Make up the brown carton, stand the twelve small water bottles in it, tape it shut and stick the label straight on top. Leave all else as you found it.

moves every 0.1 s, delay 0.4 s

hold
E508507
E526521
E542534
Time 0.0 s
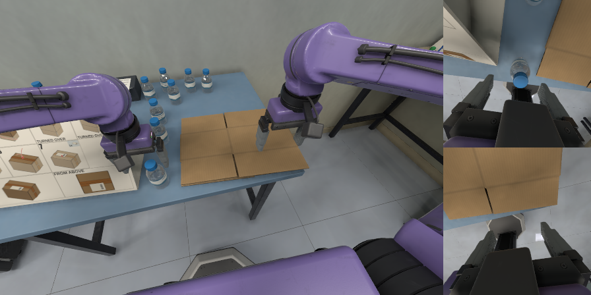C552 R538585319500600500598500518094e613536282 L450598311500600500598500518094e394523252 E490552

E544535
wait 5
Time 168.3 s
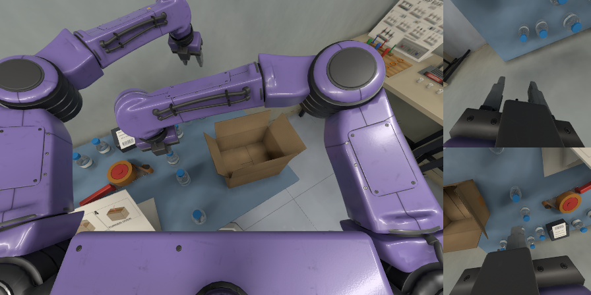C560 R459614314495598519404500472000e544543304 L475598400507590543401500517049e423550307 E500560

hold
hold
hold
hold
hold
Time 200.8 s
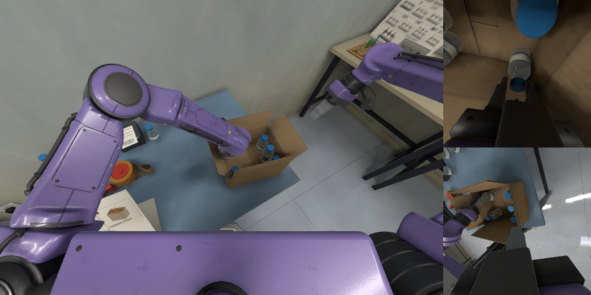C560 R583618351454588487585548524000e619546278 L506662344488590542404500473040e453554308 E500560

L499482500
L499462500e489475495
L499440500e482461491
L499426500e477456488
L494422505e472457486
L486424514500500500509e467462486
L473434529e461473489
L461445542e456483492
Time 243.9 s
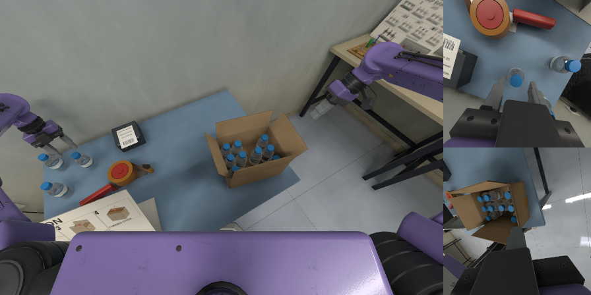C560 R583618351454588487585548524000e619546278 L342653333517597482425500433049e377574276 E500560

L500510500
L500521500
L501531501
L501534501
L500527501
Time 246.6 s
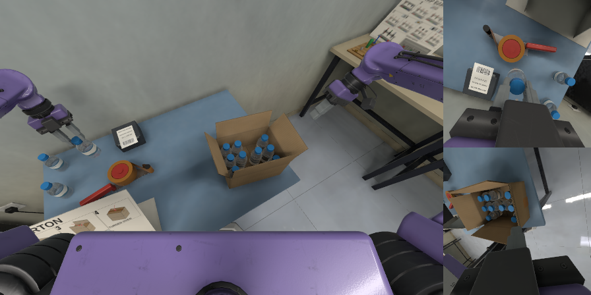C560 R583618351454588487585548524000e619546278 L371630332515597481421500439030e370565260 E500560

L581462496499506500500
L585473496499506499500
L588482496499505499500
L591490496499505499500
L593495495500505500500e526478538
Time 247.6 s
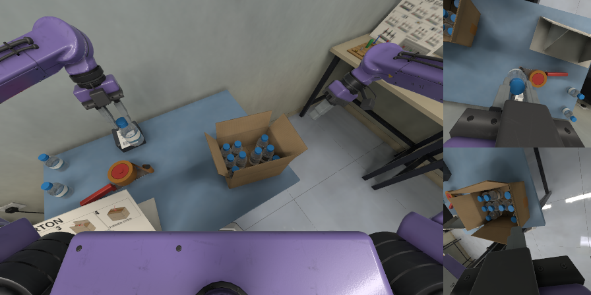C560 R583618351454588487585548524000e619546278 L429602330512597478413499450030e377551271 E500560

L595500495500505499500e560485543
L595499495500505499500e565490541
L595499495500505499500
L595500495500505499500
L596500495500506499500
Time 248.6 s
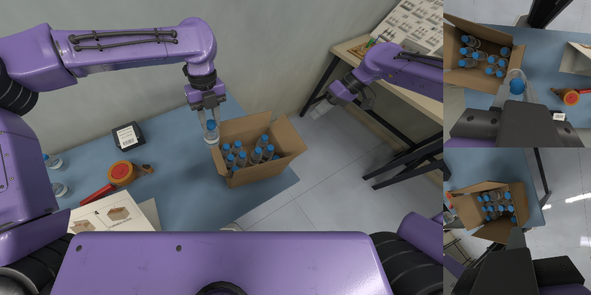C560 R583618351454588487585548524000e619546278 L496602327508597477407499463030e418539301 E500560

L579516495500505499500
L560536496e559534495
L539555497
L521574498
L509580499
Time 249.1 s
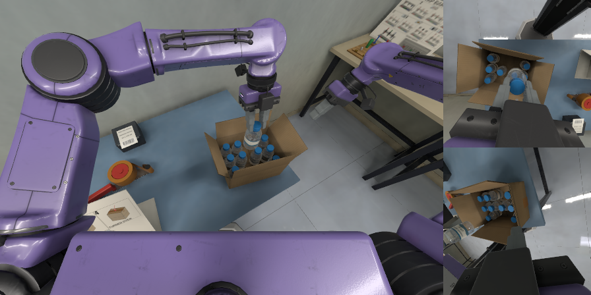C560 R583618351454588487585548524000e618546278 L530603326506597476405499469030e450542304 E500560

L503564499
hold
hold
hold
hold
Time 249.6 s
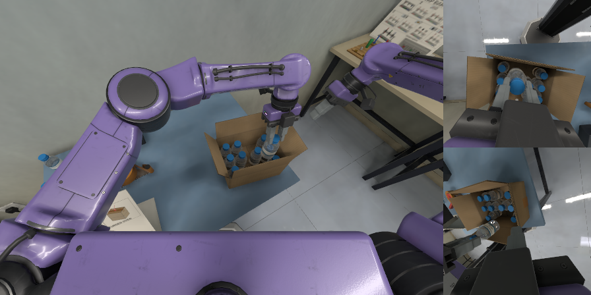C560 R583618351454588487585548524000e618546278 L546622325506597476404499472030e467555304 E500560

hold
hold
L500500500
L500500499
L500501499
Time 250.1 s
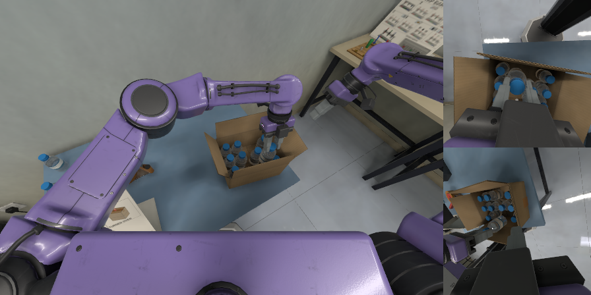C560 R583618351454588487585548524000e618546278 L546632325506597476404499472030e468560305 E500560

hold
hold
hold
hold
L500518500
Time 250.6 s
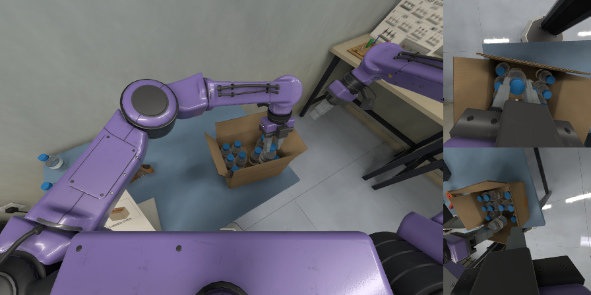C560 R583618351454588487585548524000e618546278 L546632325506597476404499472030e468560305 E500560

L500536500
L499554499e506533501
L500560500
L499562500
L500559499501499499500
L500549499
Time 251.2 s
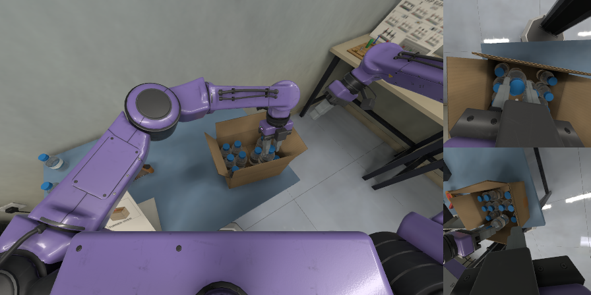C560 R583618351454588487585548524000e618546278 L546640325506597476404499472030e469564305 E500560

L500536499
L499522500
L500511500500500500510
L499505500500500500509
hold
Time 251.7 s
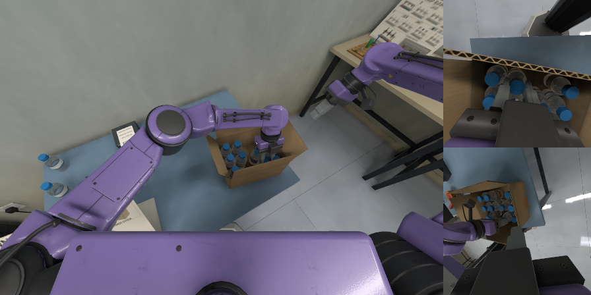C560 R583618351454588487585548524000e618546278 L546659325507597476404500472030e471575304 E500560

hold
hold
hold
L500496500
L500480500
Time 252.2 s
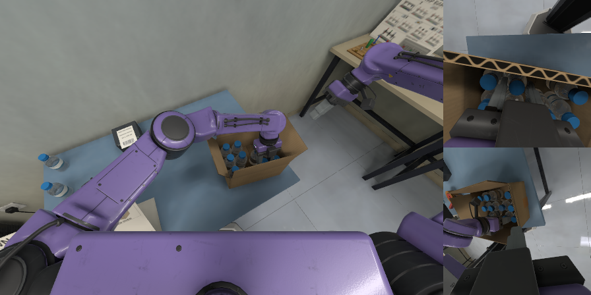C560 R583618351454588487585548524000e618546278 L546663325507597476404500472039e472579303 E500560

L500460500
L500437500e488463508
L497423499e483453507
L486422498500498500500e472450509
L472430496500496500510e458451510
L451447493500492500500
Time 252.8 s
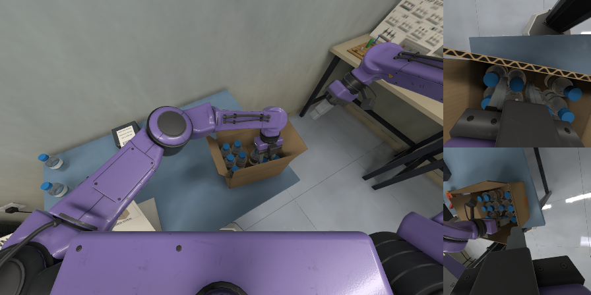C560 R583618351454588487584548524000e618546278 L546657325507597476404500472039e471576303 E500560

L432462491499489500500
L417474489499486500500
L410480488499485500500
L407482487499484500500e407470486
L407483487499484501500e408477478
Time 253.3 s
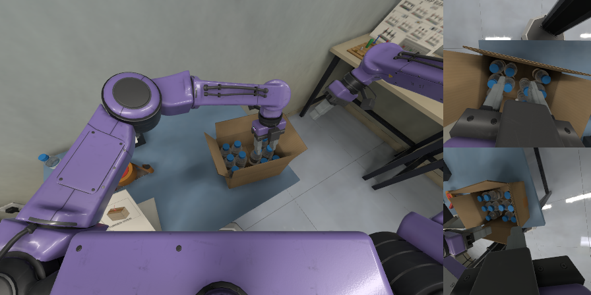C560 R583619351454588487584548524000e618546278 L535631324509597478406501466049e454555308 E500560

L407485487498484501500
L407486487498484501500
L406489487498484501500
L406491487499484501500e417501446
L406494487499484501500
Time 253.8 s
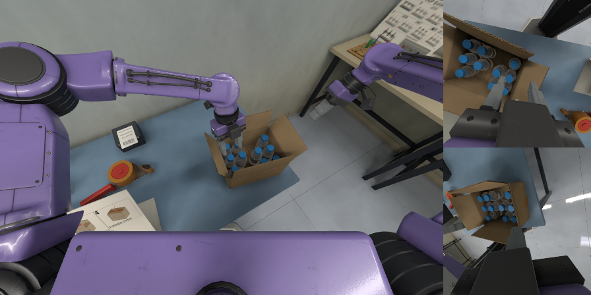C560 R583619351454588487584548524000e619546278 L506625320513597480414502450049e427545305 E500560

L406497487499484500500
L406499487499485500500
L406501487499485500500
L407501487499485501500
L407502487499484501500
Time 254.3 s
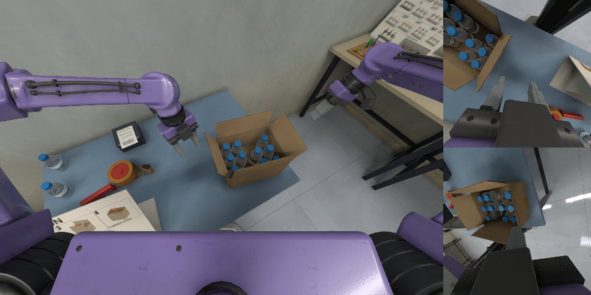C560 R583618351454588487584548524000e619546278 L472620316517597483426501433049e395542289 E500560

L407502487499484501500
L407503488499484501500
L407504488498485501500e492575434
L406506488498485501500
L406510488498484501500
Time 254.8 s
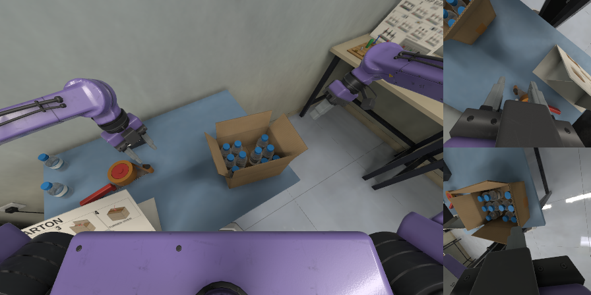C560 R583618351454588487584548524000e619546278 L437620312521597487441502419049e372555260 E500560

L406514488499484502500
L408522488499484502500
L410529487499484502500
L411536488499484501500e510525482
L413540488499484501500e509524489
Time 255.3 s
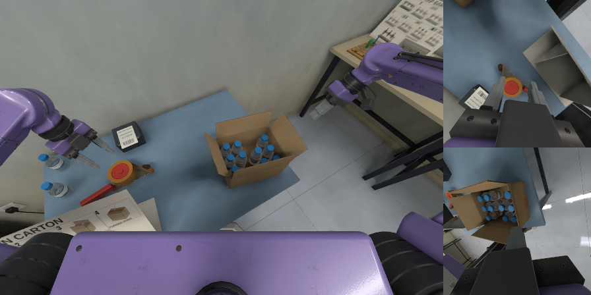C560 R583619351454588487585548524000e619546278 L404621308524597491458502409049e368582236 E500560

L413543488499484501500e508522497
L414544488499484501500e506519504
L414545488499483501500e503514512
L415545488499483501500e498503517
L416546489499484501500e492486522
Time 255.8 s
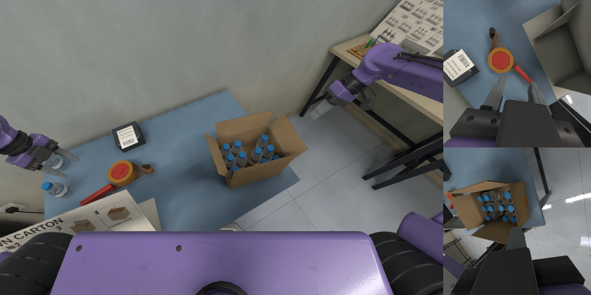C560 R583618351454588487585548524000e619546278 L371632305525597495477501403049e371593226 E500560

L419543489499485501500e487470529
L437531491500488502500e489470523
L458518493
hold
hold
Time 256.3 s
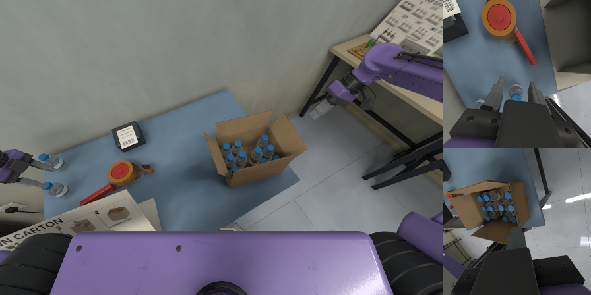C560 R583618351454588487585548524000e619546278 L341648301527596499497500400049e372596230 E500560

hold
hold
L499511500e499496502
L499521500e498494506
L499531500
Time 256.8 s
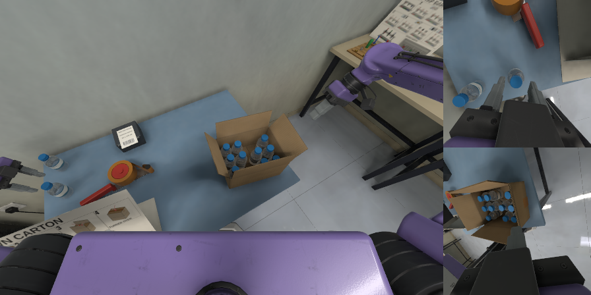C560 R583618351454588487585548524000e619546278 L328654299526597502506500400049e369589236 E500560

L498533500500500501500
L498525500
L498515501500500501469
hold
L500502500
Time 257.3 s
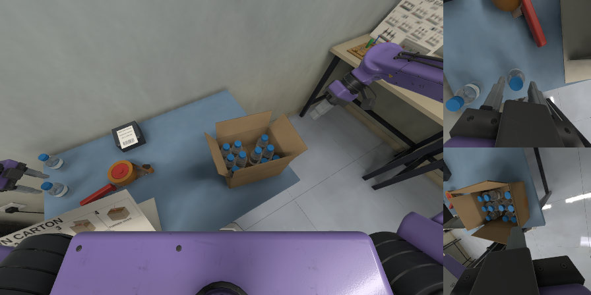C560 R583618351454588487585548524000e619546278 L328660299525597501506500400049e369587237 E500560

hold
hold
hold
L500501500
L500494500
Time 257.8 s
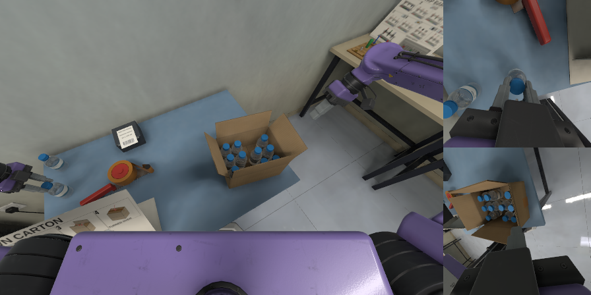C560 R583618351454588487584548524000e618546278 L327664300524597501506500400030e369588240 E500560

L501484500
L508468501500502500500
L516452501500504500500
L532442502500507500500
L546438503500511500500e505508469
L558437504500514500500e505508472
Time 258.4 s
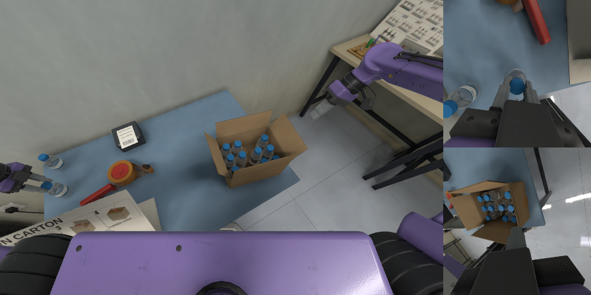C560 R583618350454588487585548524000e619546278 L328663299524597501506500400030e369586238 E500560

L564438504500515500500
L568438505500516500500
L570439505500516500500
L571439505499517500500
L572439505499517499500
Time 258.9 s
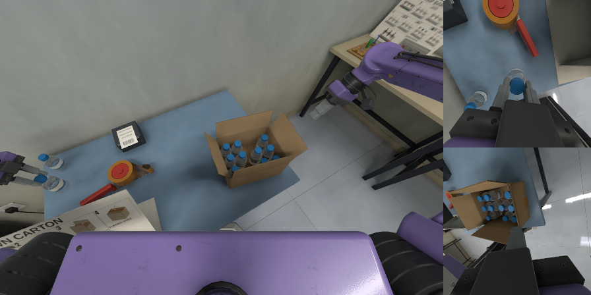C560 R583618351454588487585548524000e619546278 L339645301524597499497500400030e369587230 E500560

L572441506499517499500
L573444506499517499500
L576452507500517500500
L579459507500517500500
L583470507500516499500
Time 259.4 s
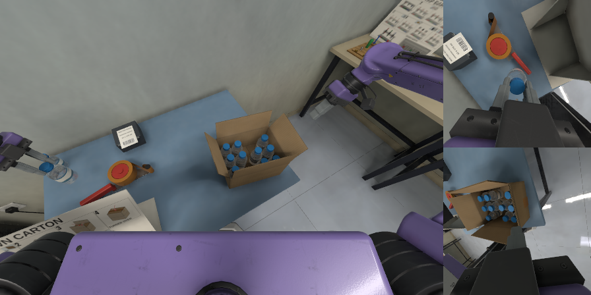C560 R583618351454588487585548524000e619546278 L364623303523597495477500403030e369584225 E500560

L586480507500516499500
L589489507499516499500
L591495508499517499500
L592498508500517499500
L593499508500516499500
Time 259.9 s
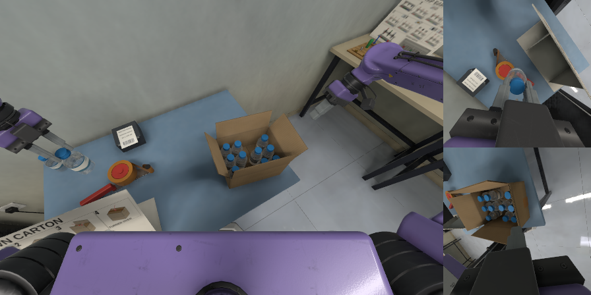C560 R583618351454588487585548524000e619546278 L392605306521597490457500410030e367577232 E500560

L593499508501516500500
L593499508500516500500
L593499508500516500500
L593500508500516499500
L593500508500516499500e552469573
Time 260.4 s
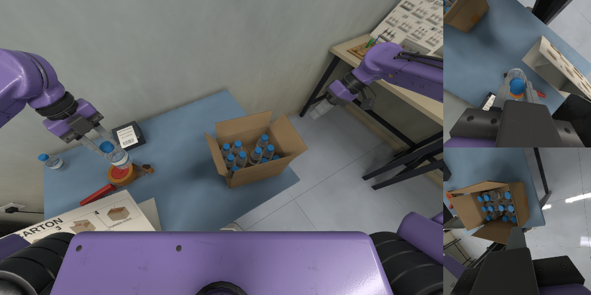C560 R583618351454588487585548524000e619546278 L424603309519597485439499420030e368566249 E500560

L593500508501516499500e559475570
L593499508501516499500e567480566
L593499508501516499500e574484561
L593499509500516499500e580490555
L593500509500516499500
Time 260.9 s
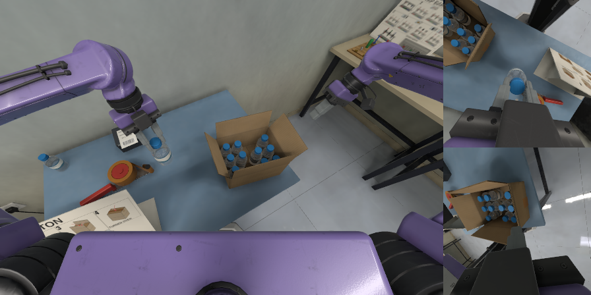C560 R583618351454588487585548524000e619546278 L461603313515597480423499436030e384550281 E500560

L593500509500516499500
L593500508501516499500
L588504508501516499500e589506523
L581512507501515499500
L563530505501512499500
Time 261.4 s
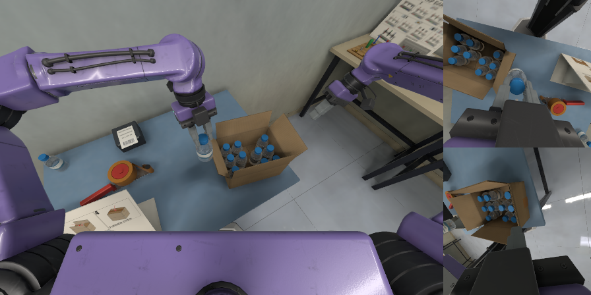C560 R583619351454588487585548524000e619546278 L491603316511597478413498451030e406546298 E500560

L543550504
L524568503e525540509
L510580502e514546509
L503569501
L500547500
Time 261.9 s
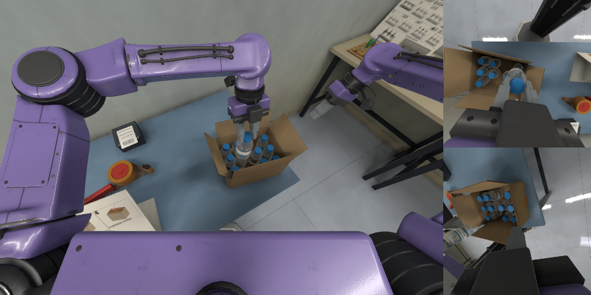C560 R583619351454588487585548524000e618546278 L522606319506597476405499470030e438548308 E500560

hold
hold
hold
hold
hold
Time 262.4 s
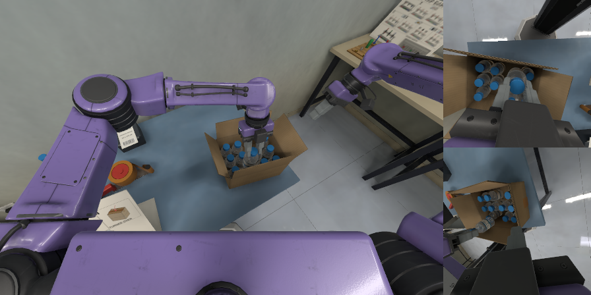C560 R583619350454588487585548524000e619546278 L529631319506597476404500473030e445563310 E500560

hold
L500518500
L500536500
L500553500
L500560501e507537500
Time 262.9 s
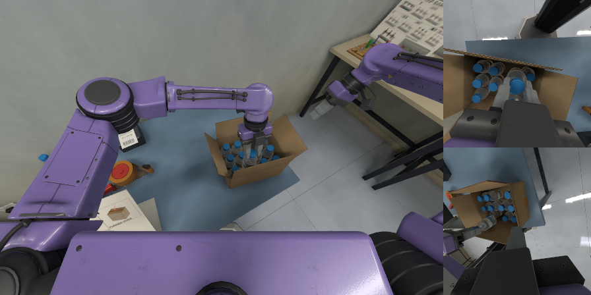C560 R583619351454588487585548524000e619546278 L528633319506597476404500473030e445564311 E500560

L499561501e507538499
L499558501
L499548500
L500536500500499499500
L500522499
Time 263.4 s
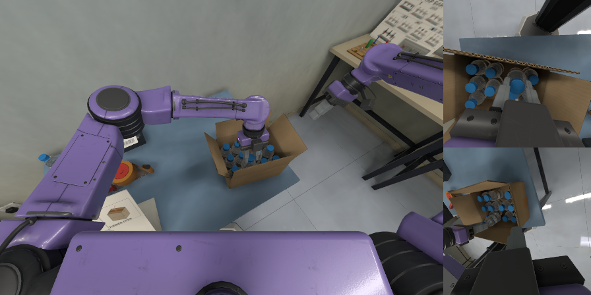C560 R583619351454588487585548524000e618546278 L528645319506597476404499472030e447570311 E500560

L500511500500500500510
L500504499500500500500
hold
L500501500
hold
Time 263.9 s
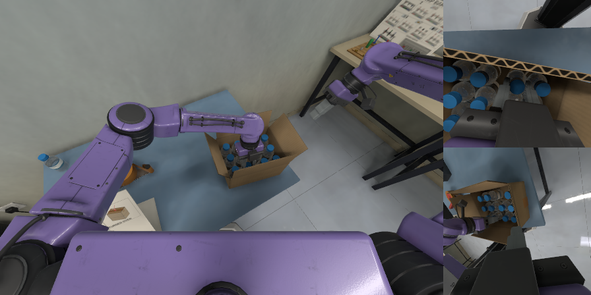C560 R583618351454588487585548524000e618546278 L528662320507597476404500472030e449580310 E500560

hold
L499497500
L499481500
L500461500
L500439500e490465504
L498426500e489461503
